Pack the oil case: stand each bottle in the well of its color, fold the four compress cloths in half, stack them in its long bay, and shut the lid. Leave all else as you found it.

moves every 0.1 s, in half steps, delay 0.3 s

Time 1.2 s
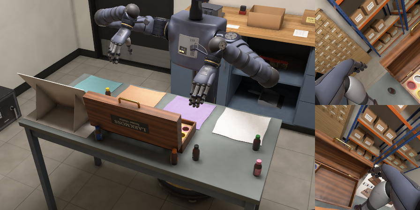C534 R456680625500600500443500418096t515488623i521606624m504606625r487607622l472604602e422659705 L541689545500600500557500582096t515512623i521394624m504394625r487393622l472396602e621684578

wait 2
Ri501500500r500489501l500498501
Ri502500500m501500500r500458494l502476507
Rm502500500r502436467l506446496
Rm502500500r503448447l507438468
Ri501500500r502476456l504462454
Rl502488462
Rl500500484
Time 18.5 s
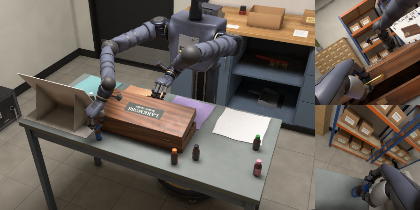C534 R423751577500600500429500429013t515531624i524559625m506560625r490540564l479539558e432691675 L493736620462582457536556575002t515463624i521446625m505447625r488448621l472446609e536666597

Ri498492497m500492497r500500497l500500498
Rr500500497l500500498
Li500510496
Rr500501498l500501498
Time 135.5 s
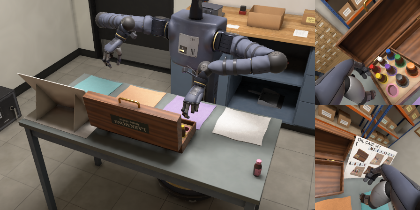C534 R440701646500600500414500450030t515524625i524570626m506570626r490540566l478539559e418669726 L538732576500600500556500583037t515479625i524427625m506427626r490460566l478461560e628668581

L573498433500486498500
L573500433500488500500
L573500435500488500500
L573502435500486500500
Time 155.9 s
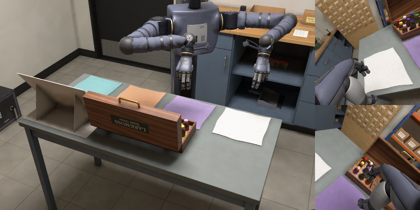C534 R538718621505600497471499404056t515512625i524582626m506583626r490540566l478539559e462676646 L625725632488599502519501598056t514489624i524418626m506417626r490460566l478461559e686672718

R573548487498506494500 L513540431498510504500
R573544487496506496500 L513538431498510504500
R573546489496506496500 L511538431498512502500
R571546489496506494500 L511538435500512502500
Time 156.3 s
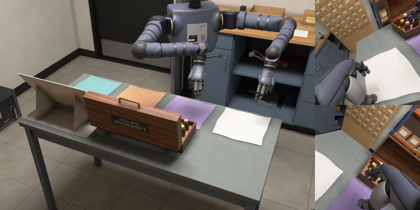C534 R554729618508600495466498406056t515512625i524582626m506583626r490540566l478539559e478679640 L628733617486599503528501596056t514489624i524418626m506417626r490460566l478461559e682675707

R569546487496506494500 L510536439500510502500
R563546488498506496500 L508538446498508502500
R555544492498504496500 L505542456498506502500
R545546493498502496500 L504546470498506500500
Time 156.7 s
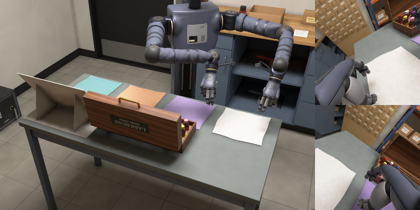C534 R570739615511599492462497408056t515512625i524582626m506583626r490540566l478539559e494684638 L630742602484599504537502593056t514489624i524418626m506417626r490460566l478461559e675683696

R532548494498502498500 L499546482e475524478
R522548496498502498500 L497542490500502500500e481518487
R514544497 L496538496
R506540498 L498534500
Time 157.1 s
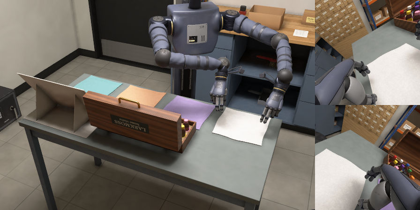C534 R582749613514599491459497409056t515512625i524582626m506583626r490540566l478539559e506690639 L632751592483598505542503591056t514489624i524418626m506417626r490460566l478461559e667691688

R504534500 L498528500
R502528498 L498522502
R502522498 L498520502
R502516500 L498514500
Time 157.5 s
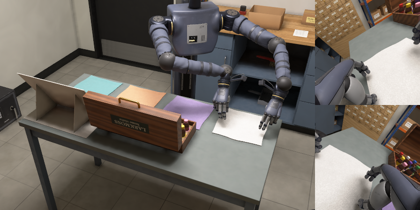C534 R586759612514598490458497409056t515512625i524582626m506583626r490540566l478539559e511695640 L631760591483598505543503590056t514489624i524418626m506417626r490460566l478461559e664695686

R500510500 L498508500
R500504500
hold
hold
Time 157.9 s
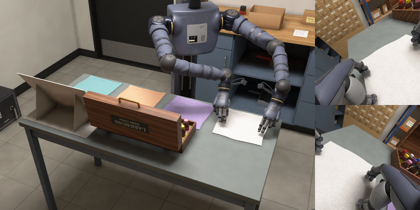C534 R587764612514598490458497409056t515512625i524582626m506583626r490540566l478539559e512698641 L631764591483598505543503590056t514489624i524418626m506417626r490460566l478461559e662697685

hold
R500500502 L500502500
R498504502 L500504502
R498508502 L498508502
R498508502 L498508502498500500500
R498508502 L498508502
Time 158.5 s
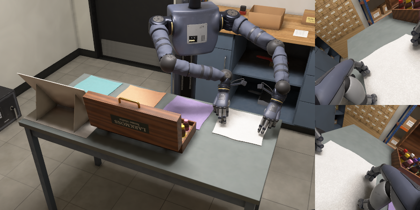C534 R587764612514598490458497409056t515512625i524582626m506583626r490540566l478539559e512698641 L631764591483598505543503590056t514489624i524418626m506417626r490460566l478461559e662698685

R498508502 L500508502
R498506502 Lt501500500
L498504502
Lm500501499
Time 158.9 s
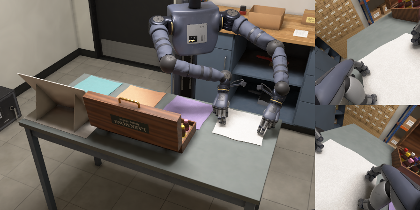C534 R586766612514598490458497409056t515512625i524582626m506583626r490540566l478539559e512699642 L630766591483598504543504590056t514489624i524418626m506417626r490460566l478461559e662699686

R500502500500500502500
hold
hold
Rt499504500i500499500m500498500 L500504500t501496500i500501500m500501500
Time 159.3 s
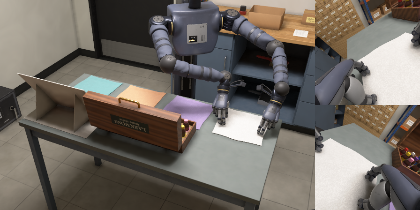C534 R586767612514598490458497409056t516512625i524582626m506583626r490540566l478539559e512699642 L630766591483598504543504590056t514489624i524418626m506417625r490460566l478461559e662699686

R498504500t500510499i499496499m500495499r500500498l501500499 Lt501488499i500505499m500505499r500499498l501500499
Rt500517498i499492499m500492498r500500497l501500497 Lt502481498i499509499m500509499r500500497l501500497
Rt501522496i499490499m500489498 Lt502478497i499510499m500510499
Rt501520496i500491499m500490498r500500497 Lt501481496i499510499m500510498r500500497
Rt500514497i500492499m500491499r500500497l500500498 Lt500487497i500508499m500509499r500500497l501500498
Ri500494499m500493499l500500498 Lt500494499i500506499l501499498
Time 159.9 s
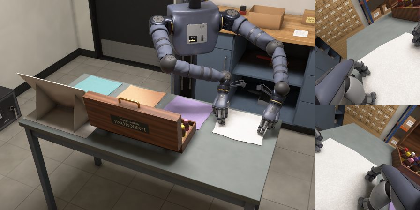C534 R586767613514599490458496409046t516518624i523578625m506579625r490540565l479540558e512699642 L630767592483598504543504590044t515481624i523422625m506422624r490460565l479461558e662699686

Rt499502501i500496500r500500497l500501498 Lt500500501i500504500m500504500r500500497l500499498
Rt500499501m500496500l501501498 Lm500503500l500500498
Rr500501497l500501498 Lt499502502r500499497l500500498
Rt500500501i500498500m500496500l500501498 Lt499500501i500502500m500503500l500499498
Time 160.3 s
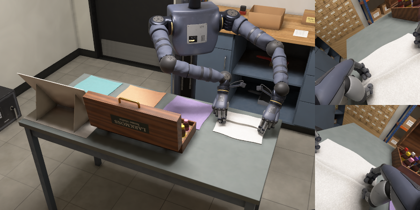C534 R586767612514599490458496409016t516538620i523567624m506569623r490540561l479540555e512700642 L630767591483598504543504590016t516463621i523433624m506432623r490460561l479460555e662699686

Rt500501500i500497500r500501498 Lt500497500i500504500m500504500
Rr500501498l500501498 Lt500498499r500499498l500499499
Rt499500500 Lt500501500i500502500l500499499
Rt499497501i500500501m500499500r499502499 Lt499503501m500501501r499498499
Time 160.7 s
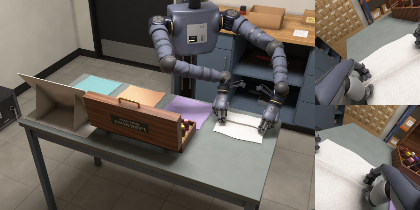C534 R586767612514599490458496409014t516537622i523565624m507567624r490541558l479541552e512700642 L630767591483598504543504590015t516465622i523435624m507435624r490460558l479460553e662699686

Rt499496502i500501501m500499501r499501501l500499501 Lt499504502m500500501r499499501l500500501
Rt499495502m500500501r500500502l501499503 Li501499501r500500503l501501502
Rt500498501m500499501r500499504l501499504 Lt500501500i501500500r500501504l501502503
Rt500506498i500496499m499495499 Lt500494498i500504499m499504499
Rt501513496i499493498m499492498r500500501l500500501 Lt501487496i499508498m499507498r500499500
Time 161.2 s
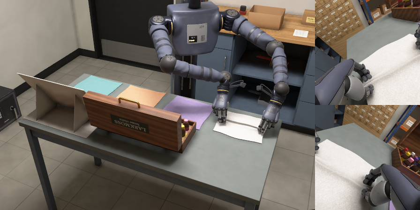C534 R586767612514599490458496409014t516535623i523564625m507565624r490542557l478541551e512699642 L630767591483598504543504590014t516466623i523437624m507437624r490458557l478458552e662699686

Rt501515495i499492498m499491497r500501498l500500498 Lt501485495i499508498m499508497r500499498l500499498
Rt501512496i499494498m500492497
Rt501511496i500494498r500501497l500501498 Lt501488496i499506499m500507498r500499497
Rm500494498l500501498 Ll500499498
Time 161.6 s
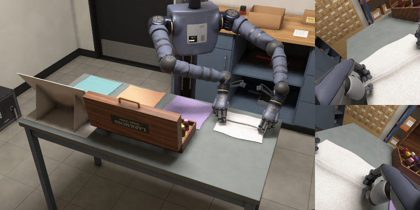C534 R586767612514599490458496409007t516540622i523560624m506562624r490541560l479541554e512699642 L630767591483598504543504590007t516461622i523440624m506439624r490458560l479460554e662699686

Rt501512496m500494498r500501498 Li499507498
Ri499493499 Lt502487495i499508497m500508497
Ri499493498m499493497 Lr499500499
Rt501512495 Li499508498m499508497
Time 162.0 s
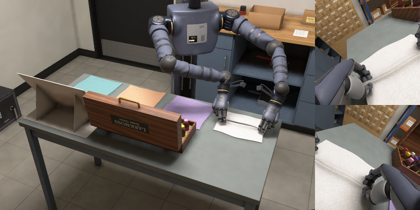C534 R586767612514599490458496409005t516541622i524560624m506560624r490543557l478542551e512699642 L630767591483598504543504590005t515460622i523440625m506440624r490457557l478459552e662699686

Rt501513495i499492498m499492498
Rm500493498
hold
Rt501514494i498492497m500493497 Lt501486495i499508497m500508497
Rt501515494
hold
Lm499509496
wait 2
R502500500 L500502502
R502498500 L500500502
R500494500 L502496500
R500490500 L502490500
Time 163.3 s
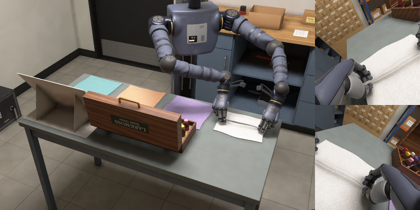C534 R586767612514598490458496409003t516540623i523559625m506559624r490543556l478542551e512699642 L630767591483598504543504590004t516460623i524441625m506441625r489457556l478458551e662699686

R500486500 L500484500
R500482500 L500480500t502485494
R500478500 L500478500
R500474500 L500476500
